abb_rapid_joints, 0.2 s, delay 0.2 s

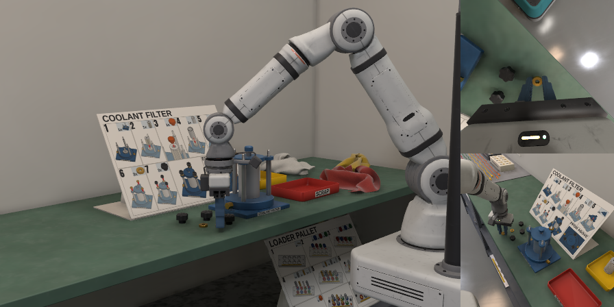R joints -48 26 106 1 48 0, 401 383 24, -1 0 -100, -74 67 1, 20. Torso joints 415. Camera -603 1277 401, 72 -67 -16, -68 -73 -1
MoveAbsJ [-48.2,26.4,105.5,0.5,48.1,-0.1], vmax, fine, tool0;
g_MoveTo 19.8;
Set_torso [414.8];

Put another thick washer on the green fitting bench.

MoveAbsJ [-48.1,27.2,106.0,0.5,46.7,-0.1], vmax, fine, tool0;
g_MoveTo 15.7;
